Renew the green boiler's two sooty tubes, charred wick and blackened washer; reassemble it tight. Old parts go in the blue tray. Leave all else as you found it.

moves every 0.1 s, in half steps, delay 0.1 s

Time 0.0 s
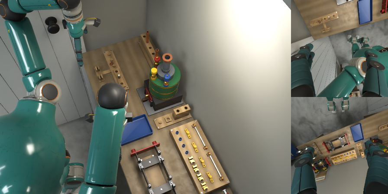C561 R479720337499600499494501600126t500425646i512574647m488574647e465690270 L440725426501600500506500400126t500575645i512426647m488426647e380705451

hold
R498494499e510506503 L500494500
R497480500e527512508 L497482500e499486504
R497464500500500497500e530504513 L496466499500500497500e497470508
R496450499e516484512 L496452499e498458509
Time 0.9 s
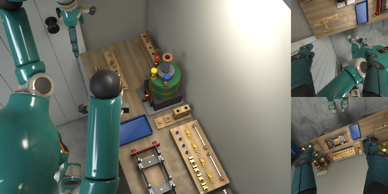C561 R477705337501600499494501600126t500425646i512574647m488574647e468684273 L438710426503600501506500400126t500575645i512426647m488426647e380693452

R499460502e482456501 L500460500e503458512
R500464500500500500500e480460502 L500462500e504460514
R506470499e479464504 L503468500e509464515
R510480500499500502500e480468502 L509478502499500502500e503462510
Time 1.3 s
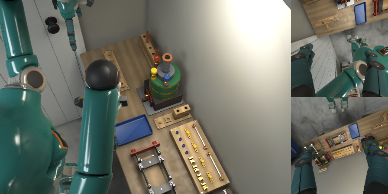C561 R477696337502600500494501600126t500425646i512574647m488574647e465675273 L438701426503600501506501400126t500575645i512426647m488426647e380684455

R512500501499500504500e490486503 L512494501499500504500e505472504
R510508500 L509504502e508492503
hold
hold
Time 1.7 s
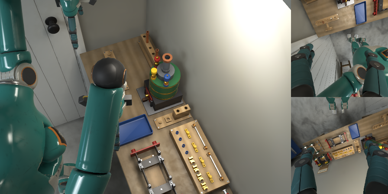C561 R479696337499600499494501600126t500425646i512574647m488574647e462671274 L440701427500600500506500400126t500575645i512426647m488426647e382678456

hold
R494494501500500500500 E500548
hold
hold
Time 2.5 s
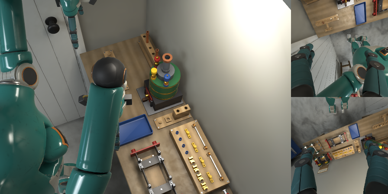C561 R479695338499600499494501600126t500425646i512574647m488574647e462671274 L440700427501600500506500400126t500575645i512426647m488426647e382679456

B502499505
B506498515
B512497528
B518495541
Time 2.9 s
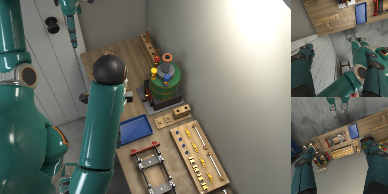C561 R480695339499600499492501600126t500425646i512574647m488574647e464671275 L439700427501600500508500400126t500575645i512426647m488426647e380679456

B522493553
B526493562
R501500499 B529492569
B530492572
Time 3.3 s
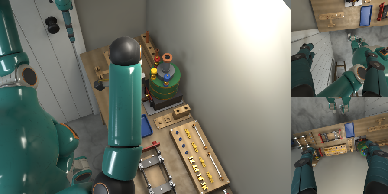C561 R488695354499600499474501597126t500425646i512574647m488574647e482671286 L432700433501600501526500403126t500575645i512426647m488426647e371679452

B531492573
B530492572
B528493568
B526493562
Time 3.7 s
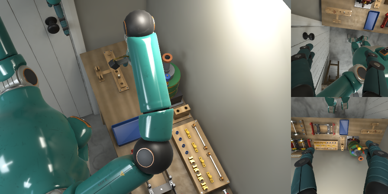C561 R495695374500600499453501588126t500425646i512574647m488574647e503671306 L423700439501600501546500411126t500575645i512426647m488426647e359679444

B523494553
B518495543
B512496530
B506498516
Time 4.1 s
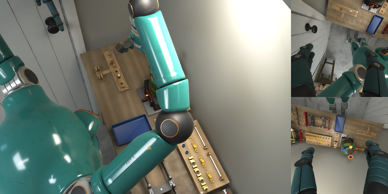C561 R497695388500600499441501580126t500425646i512574647m488574647e516671325 L416700442501600501559500420126t500575645i512426647m488426647e351679436

hold
hold
hold
hold
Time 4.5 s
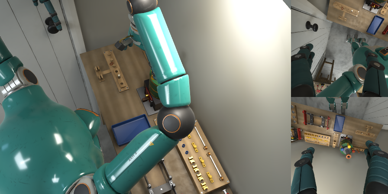C561 R496695390500600499439501579126t500425646i512574647m488574647e518671328 L414700442501600501561500420126t500575645i512426647m488426647e349679434

hold
E496507
E482530
E462562
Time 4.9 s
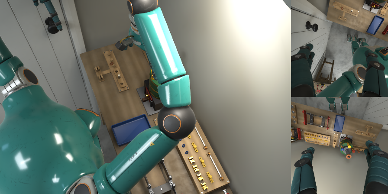C561 R496695390500600499439501579126t500425646i512574647m488574647e518671328 L414700442501600501561500420126t500575645i512426647m488426647e349679434

E445590
E437603
E442594
E459566
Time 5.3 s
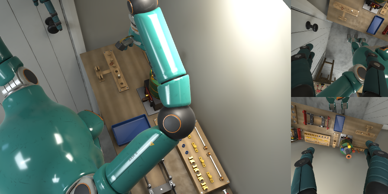C561 R496695390500600499439501579126t500425646i512574647m488574647e518671328 L414700442501600501561500420126t500575645i512426647m488426647e349679434

hold
hold
hold
hold
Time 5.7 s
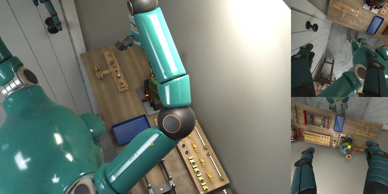C561 R496695390500600499439501579126t500425646i512574647m488574647e518671328 L414700442501600501561500420126t500575645i512426647m488426647e349679434

hold
hold
R508508478e511492471 Lt500498500i500502500m500502500
R519516453e521482436 Lt500490500i500510500m500510500
R531524426e527478404 Lt500488500i500512500m500512500
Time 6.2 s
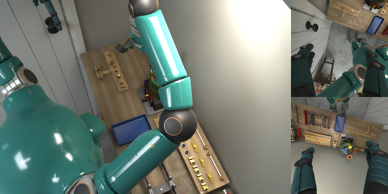C561 R498696387500600499439501579126t500425646i512574647m488574647e519670325 L414700442501600501561500420126t500573646i512428647m488428647e349679434

R540530408500500500500e534490390 Lt500489500i500511500m500511500
R541530400e536508389 Lt500492500i500511500m500511500
R544538400e541528395 Lt500494500i500504500m500504500
R544536400e532532397 Lt500495500i500504500m500504500
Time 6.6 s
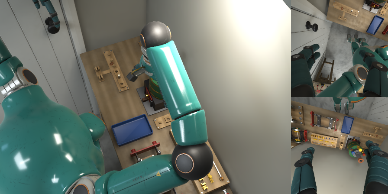C561 R506703366500600499439501579126t500425646i512574647m488574647e526669303 L414700442501600501561500420100t500560646i512443647m488443647e349678434

R543532399e521532393 Lt500498500i500502500m500502500
R542534397e514538393 Lt500489501i500514500m500514500
R542534397e504540394 Lt500499500i500503500m500503500
R544534400e495542395 Lt500495500i500504500m500504500
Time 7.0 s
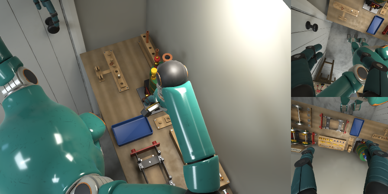C561 R515711344500600499439500579126t500425646i512574647m488574647e531677279 L414700442501600501561500421084t500552647i512451647m488451647e349679434

R542532404499500498500e485540398 Lt500503499i500496500m500496500
R535528415
R531526428
R525518448
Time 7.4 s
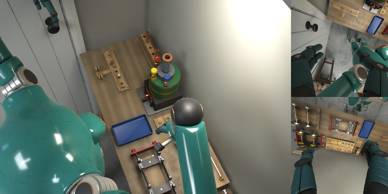C561 R524718324500600499439500579126t500425646i512574647m488574647e528685257 L414700442501600501561500420088t500554646i512448647m488448647e349679434

R516512465
R507506482
hold
hold
